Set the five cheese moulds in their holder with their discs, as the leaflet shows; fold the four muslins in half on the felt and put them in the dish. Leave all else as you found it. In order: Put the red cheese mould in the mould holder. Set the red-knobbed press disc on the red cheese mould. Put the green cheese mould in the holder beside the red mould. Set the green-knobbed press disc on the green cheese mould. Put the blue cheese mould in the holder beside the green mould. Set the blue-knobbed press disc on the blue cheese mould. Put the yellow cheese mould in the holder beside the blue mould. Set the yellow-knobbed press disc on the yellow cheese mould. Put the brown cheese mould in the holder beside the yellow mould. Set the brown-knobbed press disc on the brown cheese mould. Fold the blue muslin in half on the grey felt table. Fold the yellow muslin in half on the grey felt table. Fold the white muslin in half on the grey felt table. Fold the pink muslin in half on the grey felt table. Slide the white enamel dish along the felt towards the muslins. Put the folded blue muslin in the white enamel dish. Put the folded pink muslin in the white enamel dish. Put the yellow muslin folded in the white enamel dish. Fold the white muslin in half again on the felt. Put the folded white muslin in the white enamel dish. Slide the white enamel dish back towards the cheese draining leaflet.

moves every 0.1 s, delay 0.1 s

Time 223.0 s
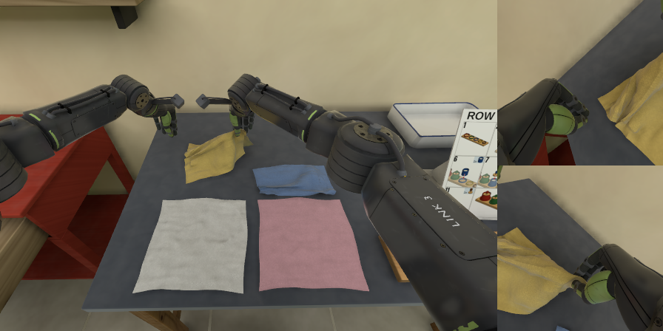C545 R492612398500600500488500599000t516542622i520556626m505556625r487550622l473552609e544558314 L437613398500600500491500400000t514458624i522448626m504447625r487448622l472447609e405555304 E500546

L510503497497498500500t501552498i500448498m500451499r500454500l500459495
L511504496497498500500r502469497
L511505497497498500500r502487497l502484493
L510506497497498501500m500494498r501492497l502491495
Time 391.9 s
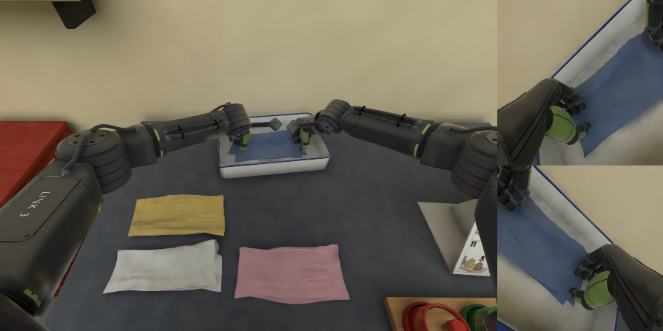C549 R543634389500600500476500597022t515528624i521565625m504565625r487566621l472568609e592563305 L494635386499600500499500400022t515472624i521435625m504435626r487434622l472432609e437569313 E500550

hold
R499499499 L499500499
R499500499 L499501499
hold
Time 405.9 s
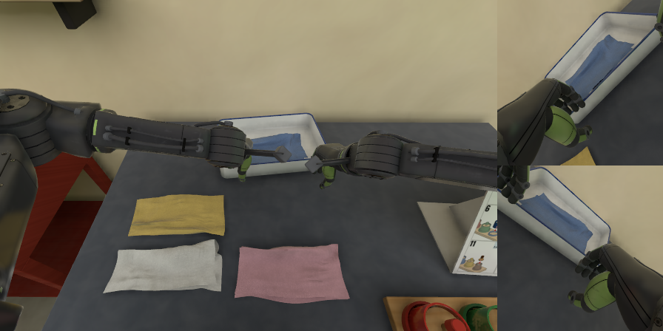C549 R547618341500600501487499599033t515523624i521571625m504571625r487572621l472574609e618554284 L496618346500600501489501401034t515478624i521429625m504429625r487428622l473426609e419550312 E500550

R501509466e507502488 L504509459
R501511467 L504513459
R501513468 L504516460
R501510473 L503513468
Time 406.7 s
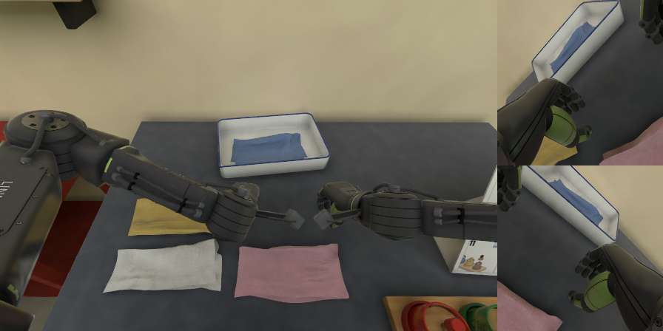C549 R549626321501600501487499599033t515523624i521571625m504571625r487572621l472574609e624559274 L499627320500600501489501401034t515478624i521429625m504429625r487428622l473426609e424560313 E500550

hold
R499499499
B496500500
B483500500
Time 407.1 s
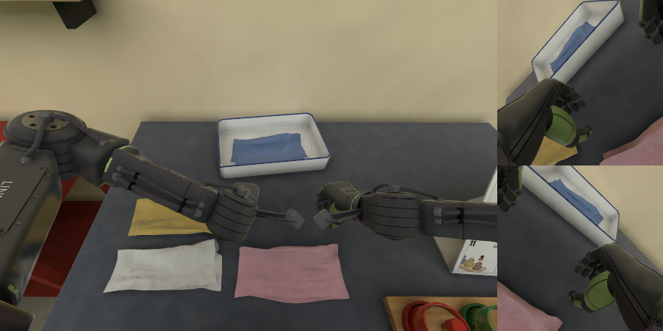C549 R549626320501600501487500599033t515523624i521571625m504571625r487572621l472574609e624559274 L499627320499600500489500401034t515478624i521429625m504429625r487428622l473426609e424560313 E500550

B468500500
B459500500
B459500499
B468500499
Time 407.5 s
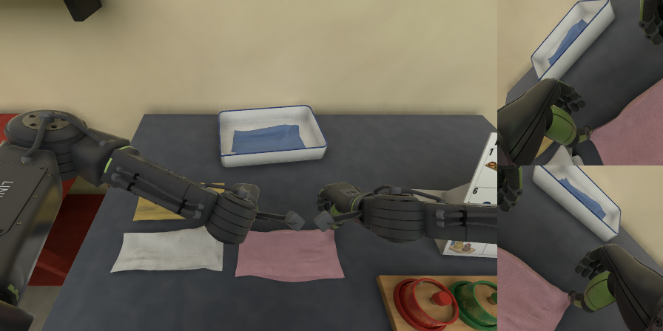C549 R549626319501600501486499599033t515523624i521571625m504571625r487572621l472574609e624559276 L499626319499600500489500401034t515478624i521429625m504429625r487428622l473426609e425559315 E500550

B485500500
hold
hold
hold
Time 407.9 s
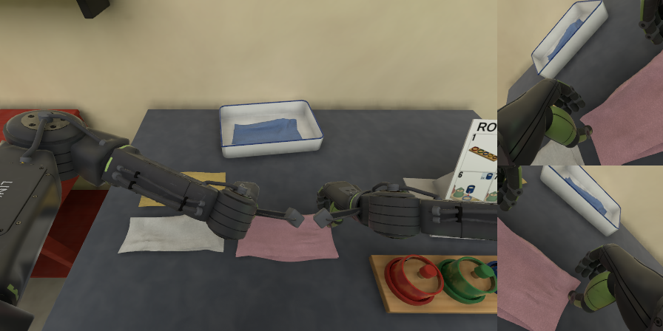C549 R549626322501600501487499599033t515523624i521571625m504571625r487572621l472574609e624559275 L499627321499600500489500401034t515478624i521429625m504429625r487428622l473426609e424560314 E500550

hold
hold
hold
hold
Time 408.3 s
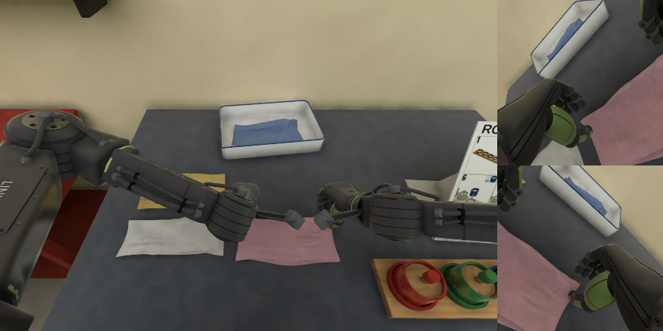C549 R549626320501600501487499599033t515523624i521571625m504571625r487572621l472574609e624559274 L499627320500600500489500401034t515478624i521429625m504429625r487428622l473426609e424560314 E500550

hold
hold
R499501500 L499502500
R500504501 L499504500
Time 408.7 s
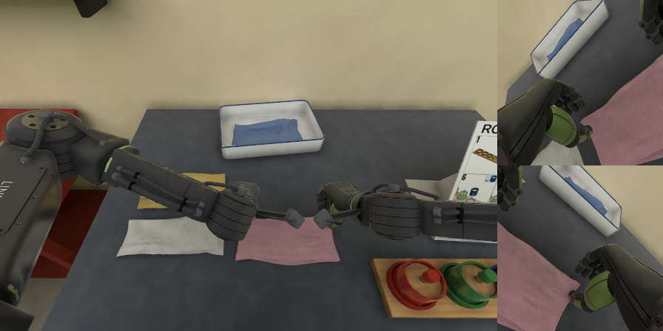C549 R549626320501600501487500599033t515523624i521571625m504571625r487572621l472574609e624559274 L499627320499600500489500401034t515478624i521429625m504429625r487428622l473426609e424559313 E500550

R500508502 L499508501
R499510503 L499510502
R499511503 L499512502
R500512502 L498512501
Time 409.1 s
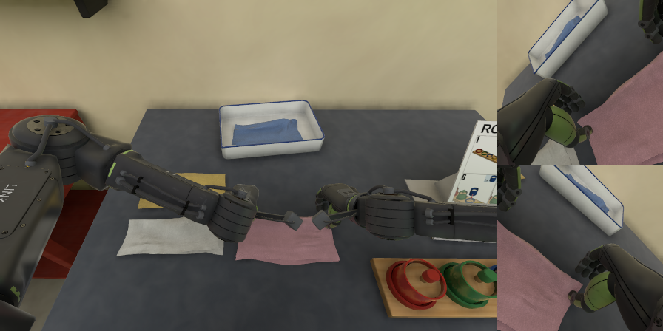C549 R549630322501600501486499599033t515523624i521571625m504571625r487572621l472574609e623560275 L499631321499600500489500401034t515478624i521429625m504429625r487428622l473426609e424562313 E500550

R500512500 L499512500
R499511499 L499511499
R499509499 L499509499
R499506499 L499506499
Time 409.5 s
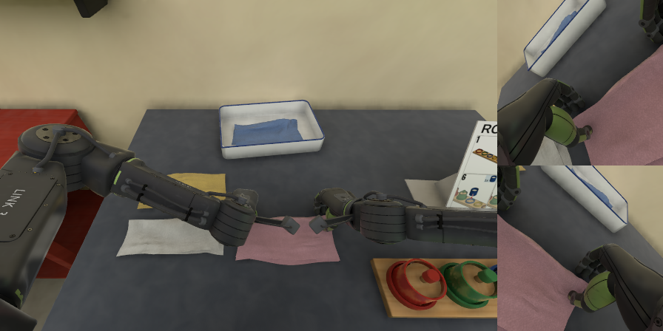C549 R549636323501600501487500599033t515523624i521571625m504571625r487572621l472574609e622563275 L499636321499600500489500401034t515478624i521429625m504429625r487428622l473426609e424565312 E500550

hold
L499502499
Lt501500501
hold
Rt501504500i500496500m500496500r500495500l500494500 Lt501496501i500505500m500505500r500506500l500505500
Lt501495500
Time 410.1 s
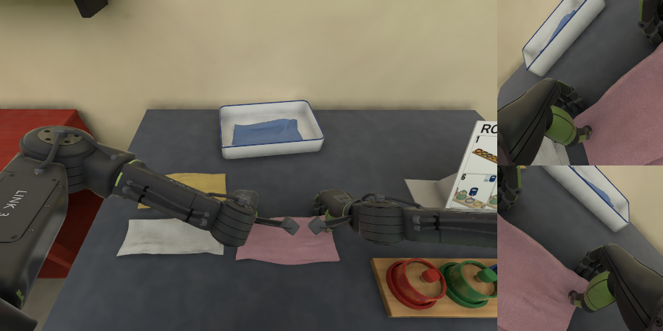C549 R549637323501600500486500599033t514523624i521571625m504571625r487572621l472574609e622564276 L499637321500600500489500401034t514478624i521429625m504429625r487428622l473426609e425566312 E500550

R500501498i500496500m500496500 L498502497t501494500i500505500m500505500r500506500l500505500e502498501
R500501497t501504500i500496500m500496500r500495500l500495500 L498503497t501494500i500505500m500505500r500506500l500505500e502501500
R500501497t501504500i500496500m500496500l500495500 L498503497t501494500i500505500m500505500r500506500l500505500e501502500
R500501497t501503500i500496500m500496500r500495500l500495500 Lt501494500i500506500m500505500r500506500l500505500
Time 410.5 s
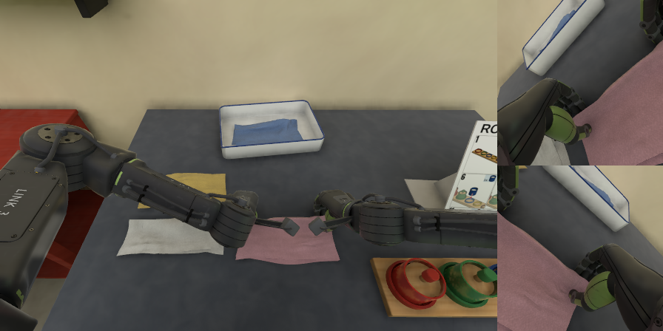C549 R549637322501600500486500599025t514526624i521567625m504566625r487566621l472567609e622564276 L499637321500600500489500401025t514474625i521435626m504435625r487436622l472432609e425566313 E500550

R500501497t501504500i500496500m500496500r500495500l500495500 L498503498t501494500i500506500m500505500r500506499l500505500
R499501497i500496500m500496500r500495500l500496500 L498503497t501499500i500506500m500505500r500506499l500505500
R499501497t501503500i500495500m500496500r500495500l500496500 L498503497i500506500m500506500r500506500l500505500
R500501497t501503500i500495500m500496500r500495500l501495500 L498503497i500506500m500506500r500505500l500506500
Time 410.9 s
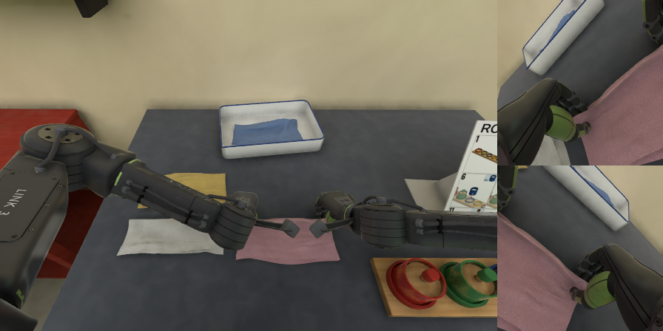C549 R549637321501600501486499599016t514530624i521561625m504561625r487560621l472561609e623564275 L499637320500600500489500401014t514470625i521442626m504441626r487443621l472439609e425565313 E500550

R500501497t501503500i500495500m500496500r500495500 L498503496i500507499m500506499r500505500l500506500
R500501496t501503501i500495500m500495500r500495500l500495500 L498503494i500507499m500501499r500506500l500506500
R500501496t501504501i500495500m500495500r500495500l500496500 L498503494i500506499l500506500
Rt501504501i500494500m500495500r500495500l500496500 L498502495t501491498m500503499
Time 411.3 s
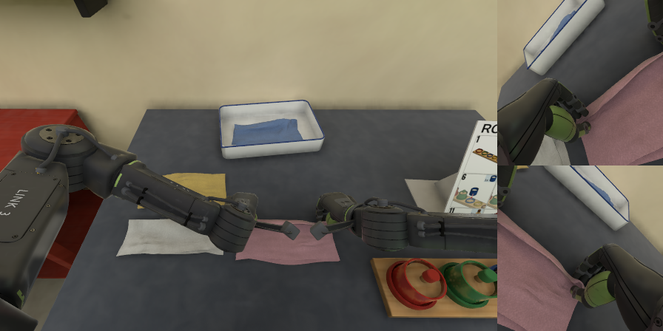C549 R550637320501600501486499599009t514533624i521557626m504557625r487554622l473555609e623564274 L499637319500600501489501401009t514470625i521449626m504444626r487450622l472446609e425566312 E500550

Rt501505500i500494499m500495500r500495500l500495500 Lt502485496i499507497m500505499
Rt501507499i500493498m500494499r500496500 Lt502479493i499510495m500507498
Rt501507499m500494499 L498502498t502480493i499512495m500506498l501501500
Rt501508498m500498499
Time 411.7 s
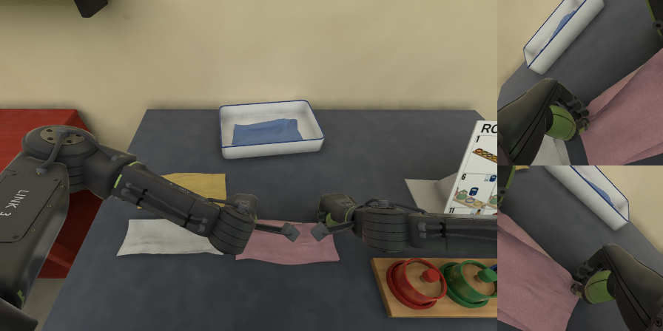C549 R550636320501600501486499599000t514536625i521551626m504552626r487548622l472550609e623564274 L499637319500600501489501401000t516463623i521448626m504447625r487453622l472450609e425566313 E500550

Rt502516495i499492497m500496498
Rt503523491i498488495m501494496 Li497514495m501505498
Rt503524491i498487495
hold
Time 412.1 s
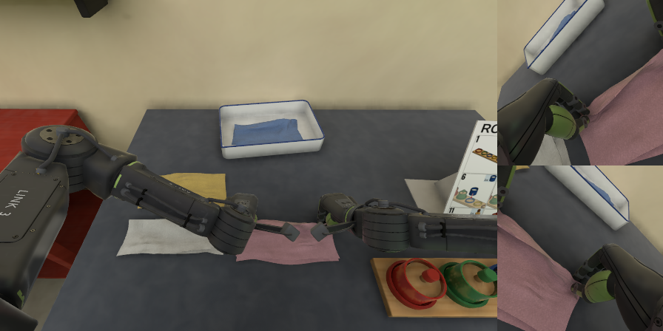C549 R550637320501600500486500599000t514537625i520551626m504550625r487547622l472549609e623564274 L499636319500600501489501401000t517461623i523448626m504448625r487453622l473451609e425566313 E500550

Lt500484494i497514494m500506497
Lt500483494
R500502499
Lm500506498
hold
R500501499 L497502498
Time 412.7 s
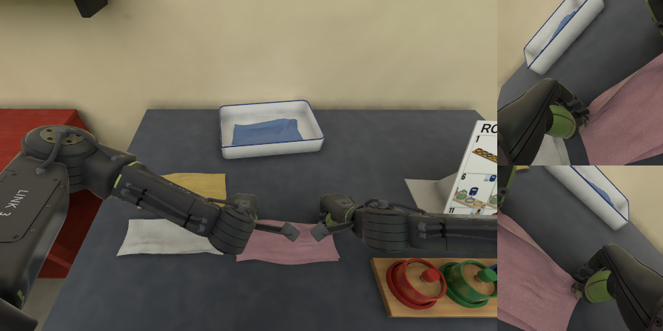C549 R550636320500600501486499599000t514537625i519551626m504550625r487547622l472549609e623564274 L499636319500600501489501401000t517460623i522448626m503449625r487453622l473451609e425566313 E500550

R500499499 L497500497
R499496498 L498497497i497516494
R499491498 L499493496
R499488497 L499489496
R499488497 L499487497m501504498
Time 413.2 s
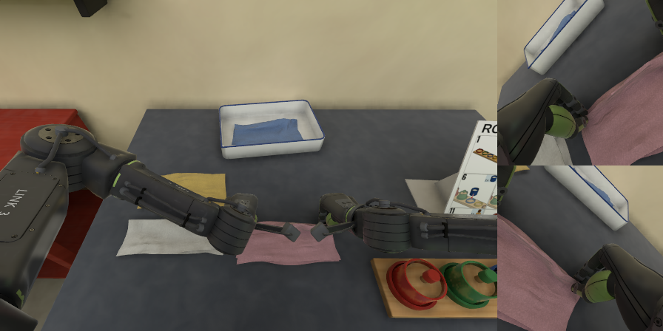C549 R549635319501600500486500599000t514537625i519551626m504550625r487547622l472549609e623563274 L499635318500600500489500401000t514460623i518448626m504451625r487453622l473451609e425565312 E500550

R499488498e502492500 L499488498t503484494
R500488498 L499488498
R500488498 L499488499
R499488498 L499489498
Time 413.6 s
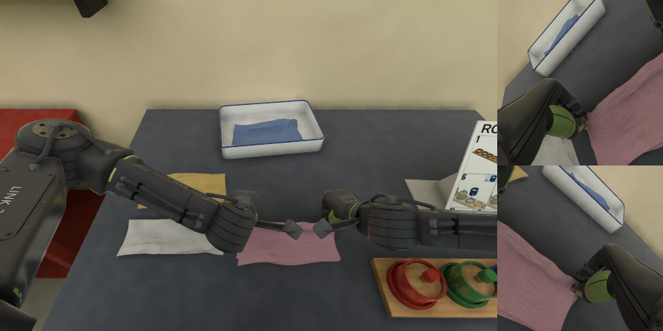C549 R549630318501600501487499599000t514537625i519551626m504550625r487547622l472549609e624561273 L499630317500600500489500401000t515460623i517448626m504451625r487453622l473451609e425563313 E500550

R499489499 L499490498e501493501
R499491498 L499491498e501493501
R500494499 L499494499e500494501
R500497499 L499497499e500499500
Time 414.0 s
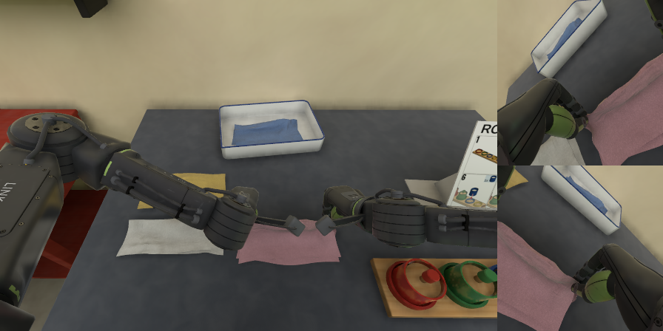C549 R549626318501600501487500599000t514537625i519551626m504550625r487547622l472549609e625559273 L499626317499600500489500401000t515460623i517448626m504451625r487453622l473451609e425560313 E500550

hold
hold
R499499499
hold
hold
L499500499
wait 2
